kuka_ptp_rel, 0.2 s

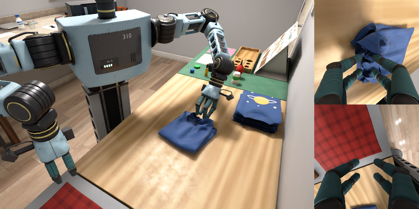R joints 108 81 -109 129 -88 88 44, 366 -297 141, 0 0 -100, -100 -6 0, 30, tips 18 -23 131, 19 23 131, -19 24 131, -19 -23 131. L joints 80 100 -106 131 -82 52 -55, 324 275 48, 10 -45 -88, 21 -86 47, 20, tips 18 19 130, 19 -17 130, -19 -17 130, -19 17 130. Torso joints 690. Base. Camera 771 -265 584, -68 45 -58, 55 83 0

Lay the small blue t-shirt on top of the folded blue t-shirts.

L: PTP_REL {A1 0.10, A2 -0.42, A3 2.29, A4 1.97, A5 -5.49, A6 5.49, A7 5.70}
L: GRIP(29.4)
